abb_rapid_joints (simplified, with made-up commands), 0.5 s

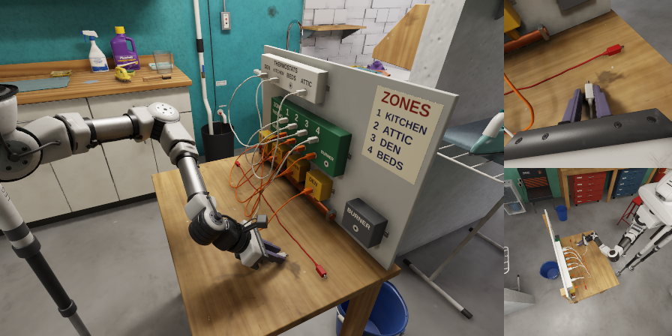R joints -34 83 117 119 163 71 -99, 753 -191 16, 76 -12 -64, -17 -99 -1, 22. Torso joints 608. Base. Camera 494 -615 585, 34 78 -52, 91 -40 0
MoveAbsJ [-33.8,83.3,116.8,119.2,163.4,71.3,-99.2], v10, fine, tool0;
g_MoveTo 21.9;
Set_torso [607.6];
Set_base [0.0,0.0,0.0];

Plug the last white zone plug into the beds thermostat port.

MoveAbsJ [-34.4,83.6,117.3,118.6,163.9,68.1,-97.8], v10, fine, tool0;
